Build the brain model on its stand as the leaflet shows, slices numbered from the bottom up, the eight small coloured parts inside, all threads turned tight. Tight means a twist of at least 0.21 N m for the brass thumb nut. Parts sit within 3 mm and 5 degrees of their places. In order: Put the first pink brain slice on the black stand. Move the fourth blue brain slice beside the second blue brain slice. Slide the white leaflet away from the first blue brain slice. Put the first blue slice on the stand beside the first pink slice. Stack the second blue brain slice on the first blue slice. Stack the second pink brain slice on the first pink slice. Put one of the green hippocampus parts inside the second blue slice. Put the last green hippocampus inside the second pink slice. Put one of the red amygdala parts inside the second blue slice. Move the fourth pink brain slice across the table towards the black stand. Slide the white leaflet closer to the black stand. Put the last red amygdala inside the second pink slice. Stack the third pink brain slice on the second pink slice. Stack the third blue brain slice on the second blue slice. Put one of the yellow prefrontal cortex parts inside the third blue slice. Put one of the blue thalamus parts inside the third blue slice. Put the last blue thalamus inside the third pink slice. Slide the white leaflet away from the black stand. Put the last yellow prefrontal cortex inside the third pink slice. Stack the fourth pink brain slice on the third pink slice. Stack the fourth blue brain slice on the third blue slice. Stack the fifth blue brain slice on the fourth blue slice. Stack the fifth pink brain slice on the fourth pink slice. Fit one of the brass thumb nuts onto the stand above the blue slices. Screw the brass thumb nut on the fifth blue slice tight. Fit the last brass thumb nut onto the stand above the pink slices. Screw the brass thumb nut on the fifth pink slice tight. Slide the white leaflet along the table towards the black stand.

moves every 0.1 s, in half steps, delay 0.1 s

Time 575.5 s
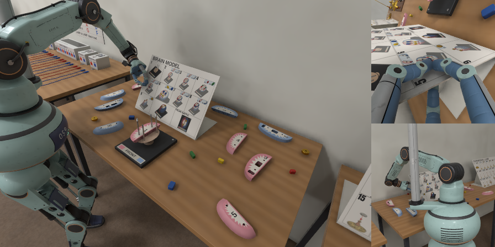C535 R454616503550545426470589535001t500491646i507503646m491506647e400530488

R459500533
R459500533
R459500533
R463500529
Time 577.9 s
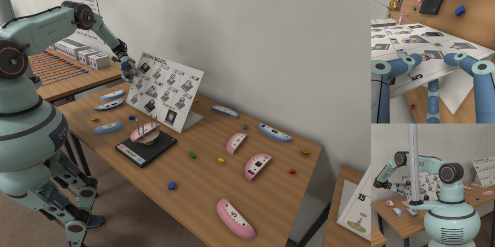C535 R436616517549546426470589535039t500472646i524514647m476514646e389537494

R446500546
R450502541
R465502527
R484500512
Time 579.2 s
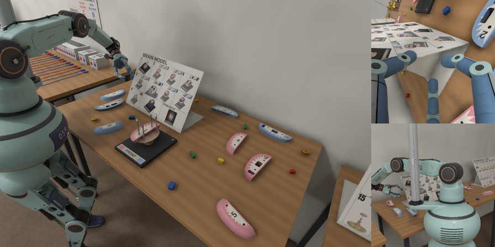C535 R424616527550545426470589534046t500462648i518511645m470517648e380546498

Rt500491501i495497498m494504501
Rt500491500i495497497m494503500
Rt500492500i495497497m495503500
Rt500493499i495497497m495503500
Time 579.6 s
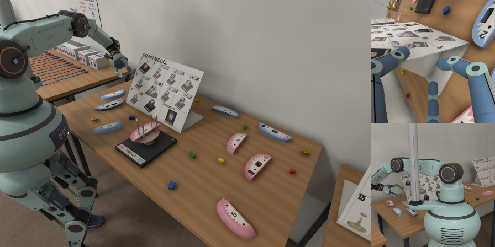C535 R424616527550545426470589534055t500451649i513507643m463522649e380546498

Rt500493499i495497497m495503500
Rt500494499i495497497m495503500
R500496500t500494498i489494492m491505498
R501476501t500496499i489494492m491505498
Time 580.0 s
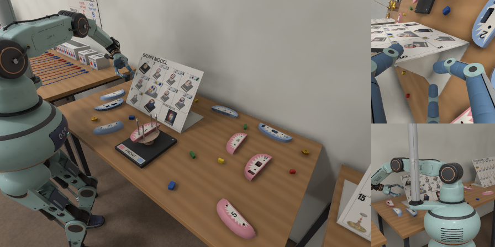C535 R424616527550545426470589534060t500442648i507504639m457525649e380546498

R504450504i490494491m492505498
R512422511507502498500i491494491
R522402517517504493500i491495490
R537396525530508487500i491495490
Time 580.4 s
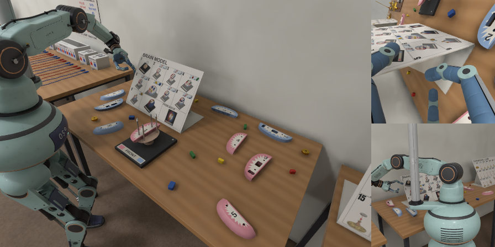C535 R426604529549548427471588538070t500438647i493496628m448531647e381535496

R550402531543514485500i493496491
R559416534554520481500i495497492m499500500
R564432533561524480500i497498494
R568444532567526482500i499499496
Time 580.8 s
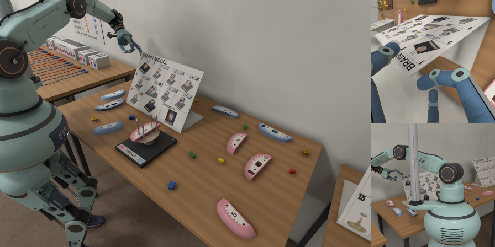C535 R437585536548565441488572569077t500439647i485491617m447531647e387521490

R570456527569530486500
R573466520572534489500
R575476516573538490500t500502500
R574484513573540496500
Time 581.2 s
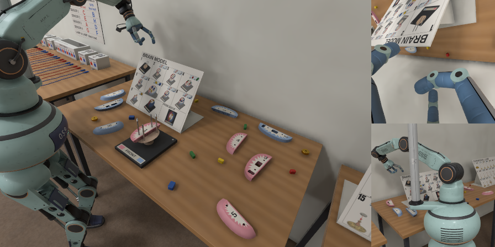C535 R452576542545584468514528595078t500438647i485491614m447531647e394508480

R574492510574542502500t500503499
R575500503573542506500
R576506499571542510500t500502499
R575512494572544516500t500502499
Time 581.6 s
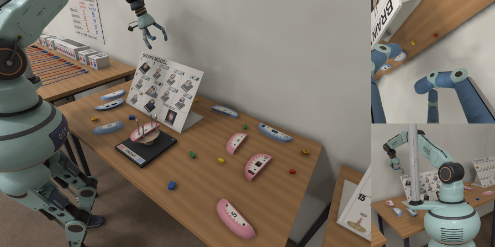C535 R466575545540592498541484590076t500441646i485491614m447531647e400500471

R576520490569542522500t500502499
R577526486567540525500t500502499
R578534481565540529500t500502499
R577540477561536531500t500502499
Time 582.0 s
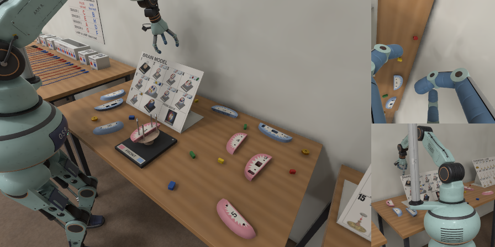C535 R482579545531589533571455554074t500444645i485491614m447531647e410496460

R576546475556532531500t500502499
R568550472547526529500t500502499
R557548476537520525500t500502499
R541546481524512516500t500502499
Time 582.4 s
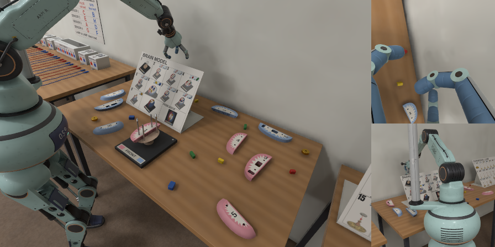C535 R498587541524576560590459516073t500446644i485491614m447531647e422502453

R525540487512504508500t500502499
R511524494506502503500
Rt500501499
hold
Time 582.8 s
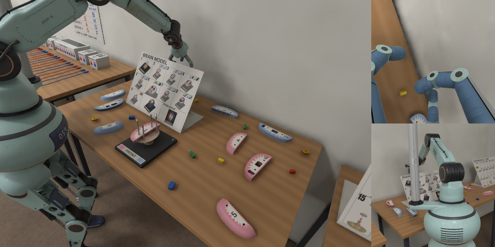C535 R504595538522571567594465505071t500448643i485491614m447531647e428509451

Rt500501500
Rt500501500
B503497500
B509492500
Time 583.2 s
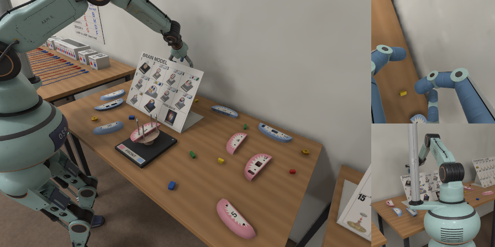C535 R504595538523571567594465505070t500450642i485491614m447531647e428509451

Rt500501499 B515486500
B521480500
B527475500
B531472500
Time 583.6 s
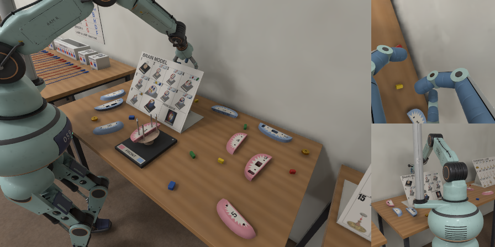C535 R512595532523571567594465505070t500451641i485491614m447531647e435509446

B534469500
B537466500
B539464500
B539464500
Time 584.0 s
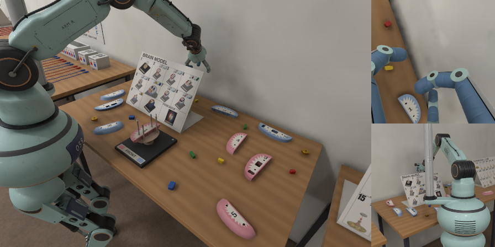C535 R532595519522571567594465505070t500451641i485491614m447531647e456509432

B538464501
B536466501
B534469500
B531472500
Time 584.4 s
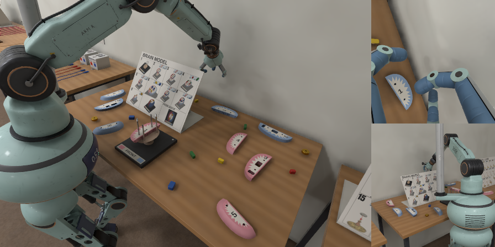C535 R547595507522571567594465505070t500451641i485491614m447531647e469509422

B526476500
B521481500
B515486500
B509492500
